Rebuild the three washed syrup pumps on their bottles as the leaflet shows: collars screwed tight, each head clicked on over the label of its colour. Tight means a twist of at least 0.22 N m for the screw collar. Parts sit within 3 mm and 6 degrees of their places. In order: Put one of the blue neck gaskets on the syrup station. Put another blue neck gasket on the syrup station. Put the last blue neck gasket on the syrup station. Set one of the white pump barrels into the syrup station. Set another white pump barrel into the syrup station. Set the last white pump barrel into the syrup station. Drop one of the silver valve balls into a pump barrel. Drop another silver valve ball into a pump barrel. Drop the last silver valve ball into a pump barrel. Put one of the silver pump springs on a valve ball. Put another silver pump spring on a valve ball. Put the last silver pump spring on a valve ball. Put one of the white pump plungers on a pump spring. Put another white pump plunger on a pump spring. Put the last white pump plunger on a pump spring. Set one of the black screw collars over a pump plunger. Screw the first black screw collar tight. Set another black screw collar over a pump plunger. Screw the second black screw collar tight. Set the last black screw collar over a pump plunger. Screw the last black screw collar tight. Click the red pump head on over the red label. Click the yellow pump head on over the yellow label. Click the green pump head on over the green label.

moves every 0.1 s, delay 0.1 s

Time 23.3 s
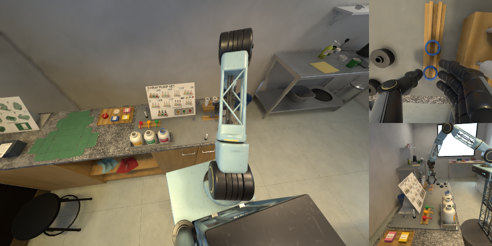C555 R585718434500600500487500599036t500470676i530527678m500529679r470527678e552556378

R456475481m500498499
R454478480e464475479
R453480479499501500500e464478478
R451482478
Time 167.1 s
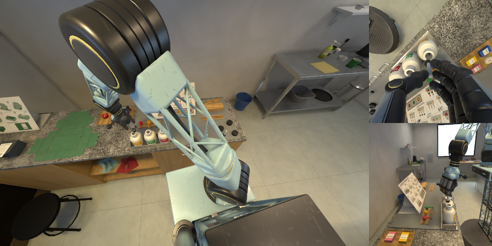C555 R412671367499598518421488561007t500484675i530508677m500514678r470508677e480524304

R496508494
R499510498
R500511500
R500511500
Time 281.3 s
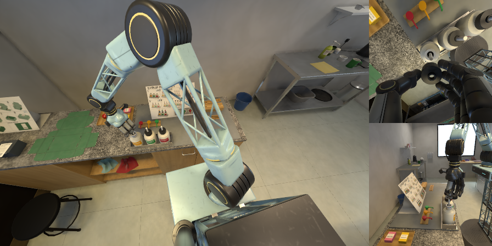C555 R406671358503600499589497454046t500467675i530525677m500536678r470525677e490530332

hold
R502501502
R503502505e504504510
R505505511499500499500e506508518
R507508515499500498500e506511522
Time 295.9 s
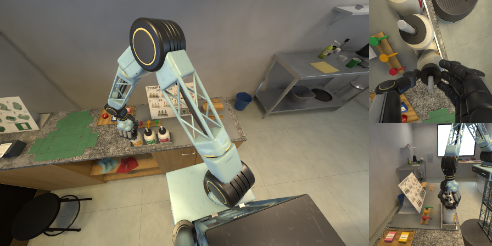C555 R410692365500600499464499407047t500465676i530528677m500535678r470528677e486539341

R500500500500553500500e483495475
R499500500500553500500
R500500500501553499500
R500500501500553499500
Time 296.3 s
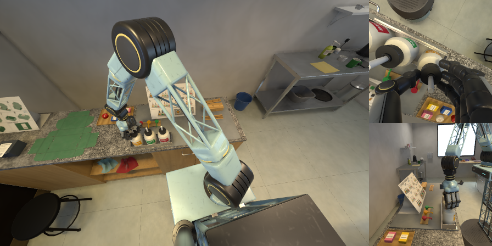C555 R410692365499600499409499459047t500465676i530527677m500535678r470528677e479536331

R500500501500553500500
R500500501500553500500
R500500501501553499500
R501500501500552499500
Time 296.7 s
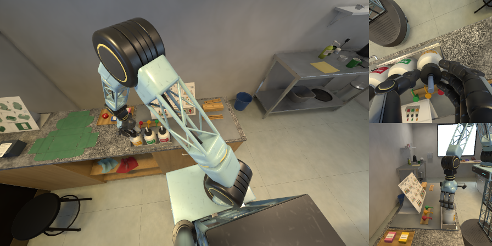C555 R410692365499600499406499535047t500465676i530527677m500535679r470527677e473536323

R501500501500552499500
R501500501500553499500
R501500501500553499500
R501500501500553500500e483505476
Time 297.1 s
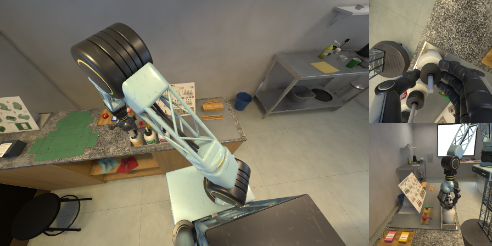C555 R410692365499600499458500591047t500465676i530527677m500535679r470527677e467537314

R502500501500553500500
R502500501500552499500
R502500501500551499500
R502500501500551499500
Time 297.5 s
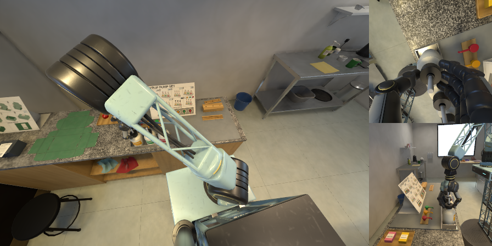C555 R410693365499600500534501594047t500464676i530527677m500534678r470527677e461539304

R502500500500551499500
R501500500500550500500t500509498
R501500500500550500500
R502500499500550500500
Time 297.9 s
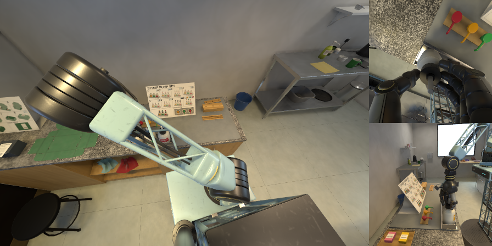C555 R410693365499600500589501546047t500464676i530527677m500534679r470527677e455543295

R501500499500550499500
R501500499500549499500e484515477
R501501499500548500500
R501500499500548500500
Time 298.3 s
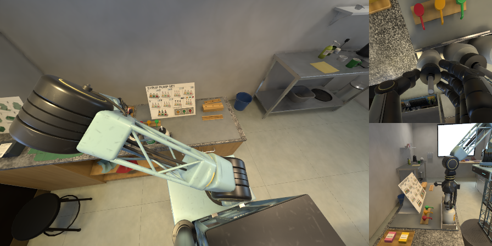C555 R410693365500600500597500475047t500464676i530527677m500534679r470527677e448548287

R501500499500539500500
R501500499500521500500
R501500499
hold
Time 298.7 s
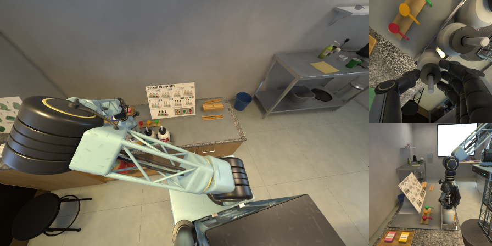C555 R410693365499600500570500429047t500465676i530527677m500534679r470527677e445552281

hold
R500500499500497500500t500505499m500496499
R501500499500495500500t500501500m500499500
R501500499500493500500t500499500i500501500m500501500r500501500
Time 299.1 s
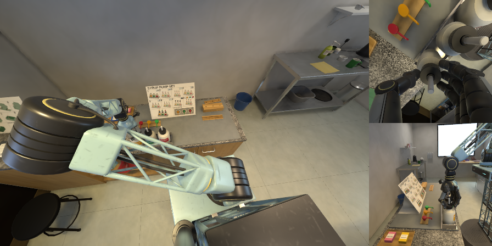C555 R410693365499600500570500429047t500465676i530527677m500534679r470527677e444553281

R500500499500490500500
R500500500500482500500t500499500i500502500m500501500r500502500e503497504
R501500500500474500500t500499500i500502500m500502500r500502500
R501500500500464500500t500496500i500505500m500505500r500505500
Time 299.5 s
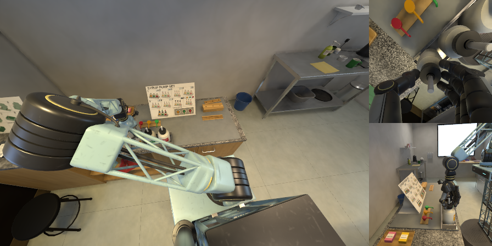C555 R410693365500600500581500441050t500463676i530528677m500536679r470528677e445551282

R501500501500456500500t500494500i500509501r500509501
R500499501500452500500t500494500m500502500
R500499500500450500500t500498500i500506501r500506501
R500499500500450501500t500501500i500503500r500503500
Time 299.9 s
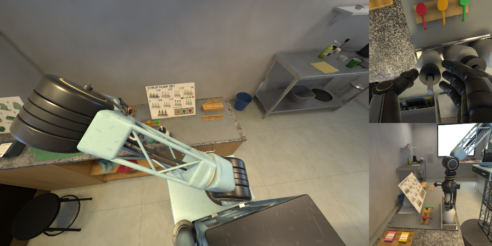C555 R410693365500600500600500497059t500458676i530536678m500540679r470536678e450546289

R501500500500450501500e514489520
R501499500500450500500
R500500499500450500500m500500499
R500499500499449500500
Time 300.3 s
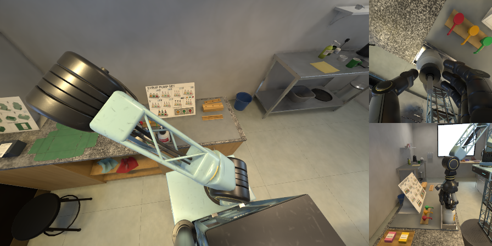C555 R410693365500600500575500566058t500458676i530539678m500539679r470539678e456542298

R501499501499449500500
R501500501500448500500
R500500500500448500500
R500500499499448500500
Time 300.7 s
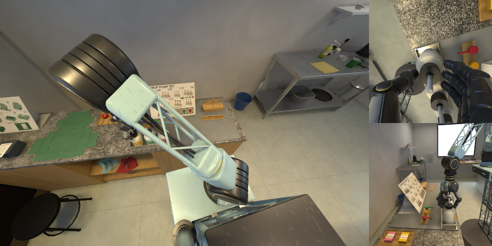C555 R410693365500600500509500600058t500458676i530539678m500539678r470539678e462538307

R500499500499448500500e514496521
R501499501499447501500
R500499500500447501500
R501500500500448500500
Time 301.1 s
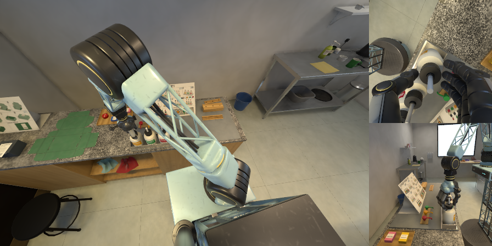C555 R410693365500600500437500578058t500458676i530539678m500539678r470539678e469537316

R500500499500448500500
R500500500499448500500
R501500501499447500500e513501520
R501500501500447500500
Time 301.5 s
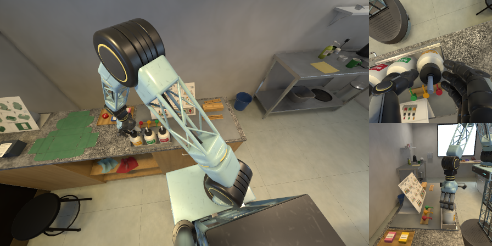C555 R410693365500600500401500511058t500458676i530539678m500539678r470539678e475536326

R500500499500448500500
R500500500500448500500
R501500501499448500500
R500500500499448500500
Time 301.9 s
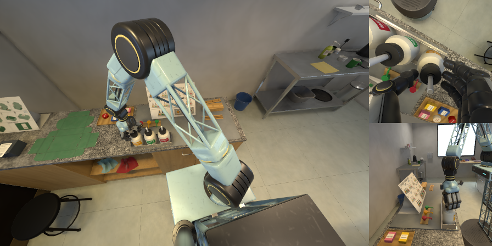C555 R410693365500600500421500438058t500458676i530539678m500539678r470539678e480537334

R500500500500448500500
R500500500500447501500
R500499500500447501500
R500499500500449500500
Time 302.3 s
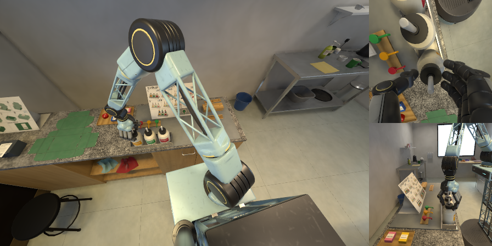C555 R410693365500600500487500401058t500458676i530539678m500539678r470539678e487540344

R500500500500450500500
R500501500499450500500
R501500500499450500500
R501500500500451500500e512511518
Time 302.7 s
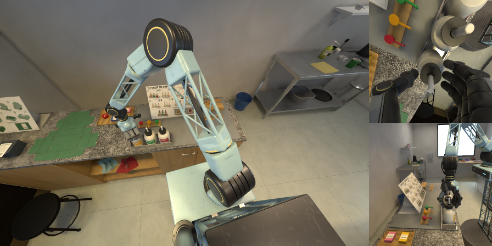C555 R410693365500600500559500419058t500458676i530539678m500539678r470539678e494544353

R500500499500452500500
R499500499500463500500
R500500501500481501500
hold
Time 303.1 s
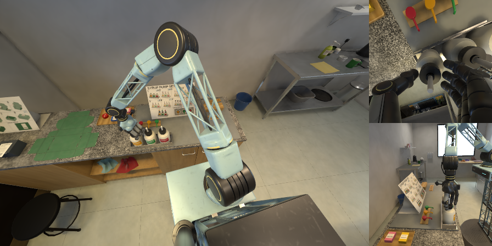C555 R410693365500600500596500473058t500458676i530539678m500539678r470539678e498548360

hold
hold
R500500500500503500500t500504500i500497500m500497500r500496500
R501500500500505500500t500507500i500493500m500494500r500493500
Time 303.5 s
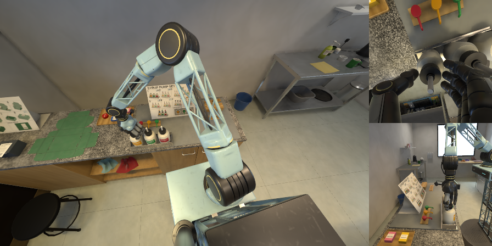C555 R410693365499600500597501477058t500458676i530539678m500539678r470539678e499548361

R500499500500507500500t500510500i500490500m500490500r500490500
R501500500500510499500t500511500i500489500m500489500r500490500
R501500500500517499500t500503499i500501500m500500499r500500499
R501500500500525500500t500508497i500501499m500497499r500500499
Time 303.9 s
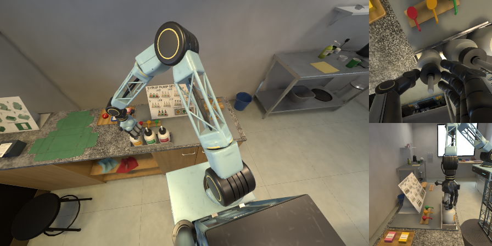C555 R410693365499600500594501467047t500464677i530530678m500534678r470530678e498548360

R501500500500537500500t500514495i500499498m500494498r500498498
R501500500500546500500t500515495i500496498m500492498r500496499
R501500499500550500500t500517495i500494499m500489498r500494499
R501499499500551500500t500516496
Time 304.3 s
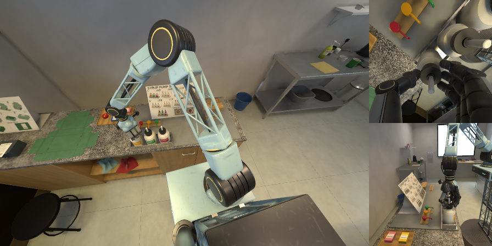C555 R410693365500600500567500426046t500466675i530529676m500535678r470528676e494544354

R501499499500551500500
R501499499500552500500i500498500m500488498r500498500
R501499498500553500500e483490474
R500500497500553500500t500515496i500498500m500485497r500498500
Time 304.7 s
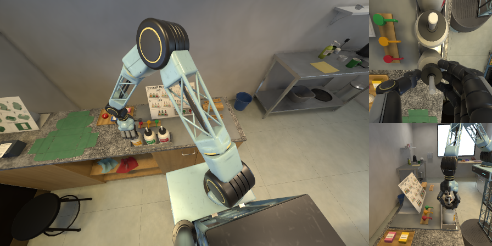C555 R410693365499600499498499400046t500467675i530525676m500536678r470524676e489541346

R499500498501553499500
R499500498501553499500
R499500498501553500500
R499500499501553500500
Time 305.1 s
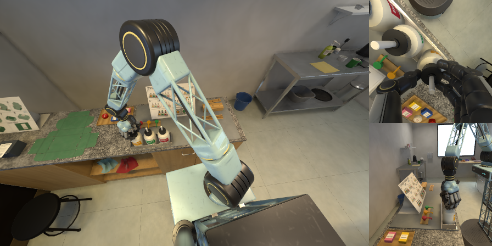C555 R411693365500600499429499430045t500467675i530523676m500536678r470523676e482538336

R499500499500553500500
R498500499500553500500
R498500500500553499500
R499500501501554499500
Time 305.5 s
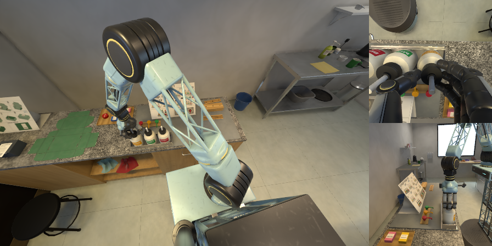C555 R411693365499600499400499500045t500467675i530523676m500536678r470523676e476536327

R499500501501554500500
R499500502501553500500
R499500502500553500500e482504476
R500500502500553499500
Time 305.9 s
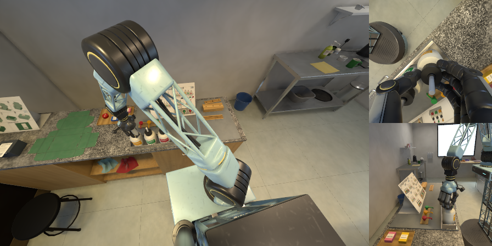C555 R410693365499600500429499570045t500467675i530523676m500536678r470523676e470536318

R500500503500553499500
R501500503500553500500
R501500503500554500500
R501500502500554499500
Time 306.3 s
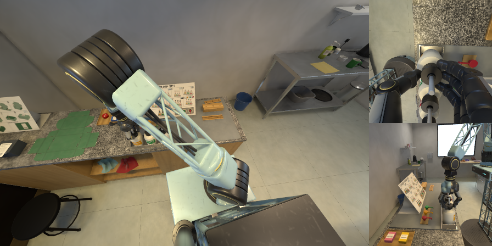C555 R410693365499600500498500600045t500467676i530523676m500536678r470522676e463538309

R502500502500553499500
R502500502500552500500
R503500502500552500500
R503500502500551499500e483512476
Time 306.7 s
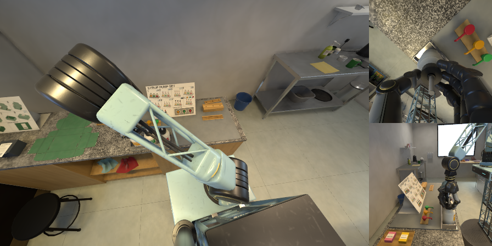C555 R410694365499600500569501573045t500467676i530523676m500536678r470522676e457541300

R503500501500551499500
R503500501500551500500
R503500500500550500500
R503500500500549499500
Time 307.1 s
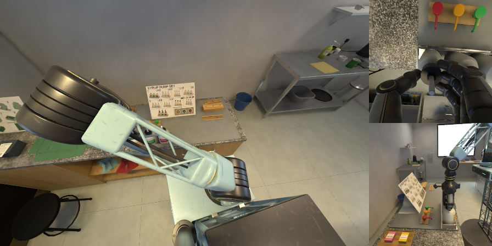C555 R410694365499600500600501507045t500467676i530523676m500535678r470522676e451546291

R503500500500549499500
R503500502501549500500e485516479
R504500502500538500500
R503500500500519500500
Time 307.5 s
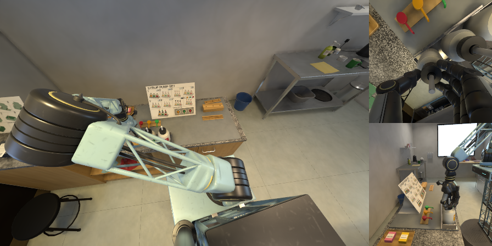C555 R410694365499600500581501441045t500467676i530522676m500535678r470522676e445552282

hold
R504500500
R504500501
Rt500507498m500493499
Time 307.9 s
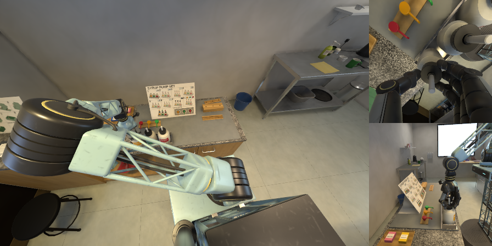C555 R410694365499600500571501430046t500467676i530522676m500536678r470522676e444553281

Rt500499500m500500501
Ri500501500m500501500r500501500
hold
Rt500501500i500502500m500501500r500502500
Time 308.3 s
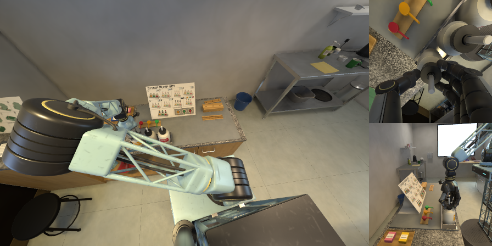C555 R410694365499600500571501429049t500464676i530522676m500537679r470522676e444553281

R502501500t500499500i500503500m500502500r500503500
R501501499t500496500i500507501m500505500r500507501
Rt500491499i500514501m500508499r500514501
Rt500489499i500516501m500508499r500516501
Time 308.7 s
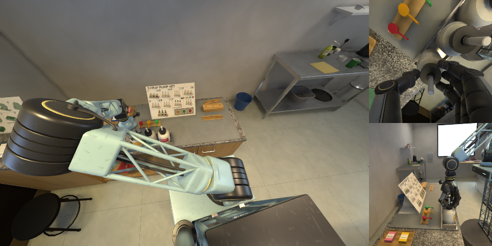C555 R410694365499600500570501429053t500463676i530526676m500539679r470526676e444553281

Rt500493500i500512501m500505500
Rt500498500i500507501m500501500r500507501
Rm500499500
Rm500497500
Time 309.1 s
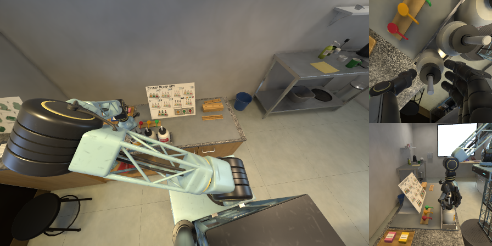C555 R410694365499600500570500429068t500454676i530541678m500546678r470541678e444553281

Ri500501500m500497500r500501500
R501496500
R501492500
R501483501
R500474501
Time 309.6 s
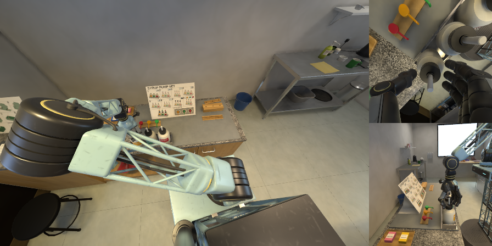C555 R410692365499600500570500429065t500455676i530542678m500543678r470542678e444553280

R499465506500495500500
R498458513499488500500
R496465527497479501500
R495482540496472501500e504501541
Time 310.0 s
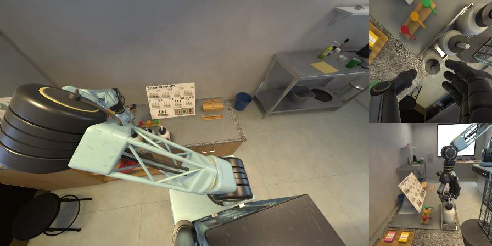C555 R410677369499600499578500438065t500455676i530542678m500543678r470543678e450546280

R494500550495469500500e493518548
R492514552495468500500e488529553
R492525550495469501500e489534556
R494532548495471500500
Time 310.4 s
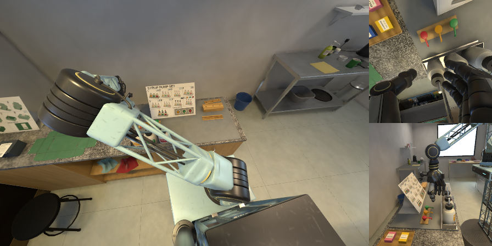C555 R407678389501600492598497479065t500455676i530542678m500543678r470543678e448551299

R495538544496473500500
R495542538496474500500
R497542531496477500500
R499541522497481499500
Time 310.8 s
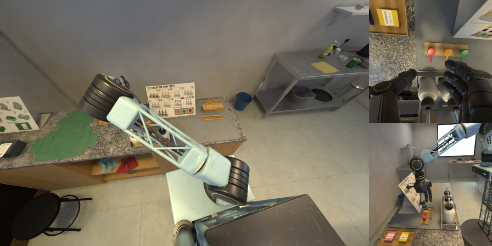C555 R404694406507599487598496519065t500455676i530542678m500543678r470543678e445569322

R500537513498486500500
R500531504499492500500
R501523501
R500515499
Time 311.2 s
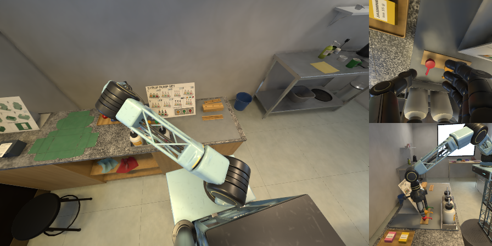C555 R404708411511598485593495536065t500455676i530542678m500543678r470543678e443582332

R500509499501500501500
hold
hold
hold
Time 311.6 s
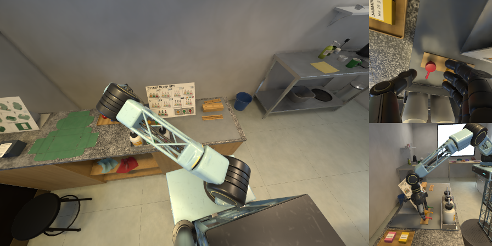C555 R404711411510598485593496536065t500455676i530542678m500543678r470543678e443584333

hold
R502505498t500503500i500497500m500497500r500497500e497504497
R503511497t500507500i500495500m500495500r500495500
R503517496500499500500t500510500m500495500
R502520498t500505500i500495500m500495500r500495500
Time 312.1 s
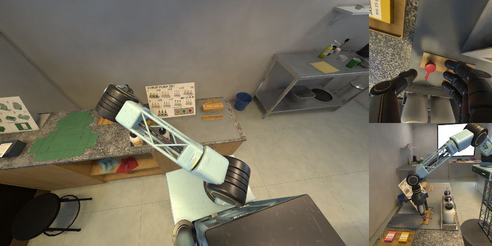C555 R405713410510598486593496536061t500457676i530540678m500541678r470541678e442585332

R502518499t500505500i500495500m500495500r500495500
R501512500t500501500i500499500m500499500r500499500
R500505500t500504500i500499500m500498500r500499500
Rt500501500i500499500m500498500r500499500
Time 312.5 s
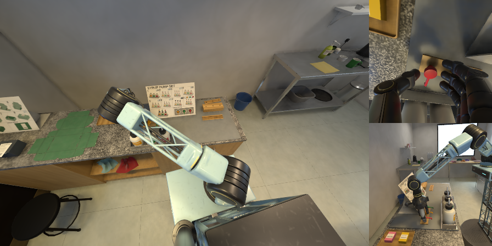C555 R406720410510598486593496537050t500463676i530535678m500536678r470535678e441589333

Rt500502500m500498500
Rt500504499i500497499m500497499r500497499
Rt500502500i500497500m500497500r500497500
Rt500505500i500494500m500494500r500494500
Ri500492500m500491500r500492500
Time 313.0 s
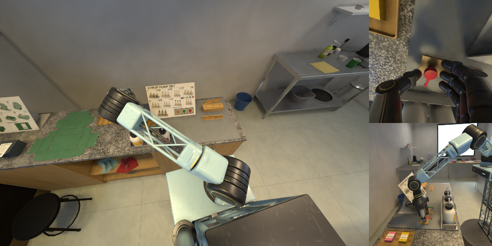C555 R405721410510598486593496537043t500466675i530533678m500532678r470533678e441589333

Rt500504500i500495500m500495500r500490500
Rt500505500i500496500m500495500r500495500
Ri500496500m500496500r500496500
Rt500504500i500496500
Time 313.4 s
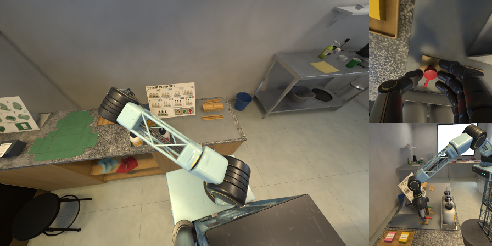C555 R405721410510598486593496537031t500471676i530526678m500526678r470524678e441589333

Rt500501500i500501500m500499500r500499500
Rt500503499i500501500m500498499r500499500
Rt500505498i500500499m500496498r500498499
hold
R500498500t500506499i500497500m500495499r500497500
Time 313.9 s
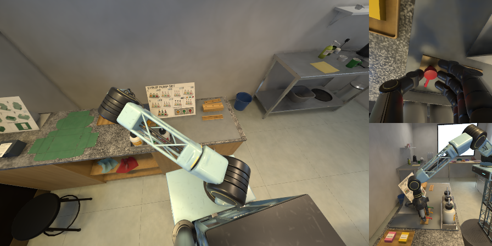C555 R405721410510598486593496537029t500473675i530525678m500526678r470523678e441589333

R500496500t500505499i500498500r500498500
R501494500m500494499
R501492500i500498500m500492498r500498500
R500490500
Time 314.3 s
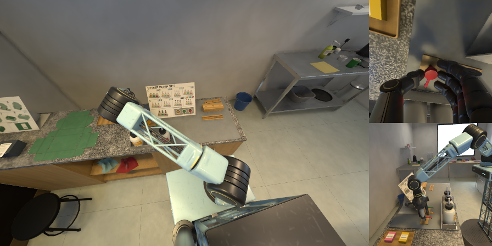C555 R405719410510598486593496537029t500474675i530523677m500526679r470520677e441588333

R500489500
R500490500
R501491500
R501494500
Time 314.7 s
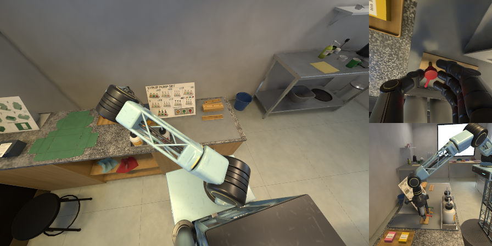C555 R405715410510598486593496537028t500474675i530521677m500526678r470519677e442586332

hold
hold
hold
R500495500t500508498i500498499m500491497r500498499
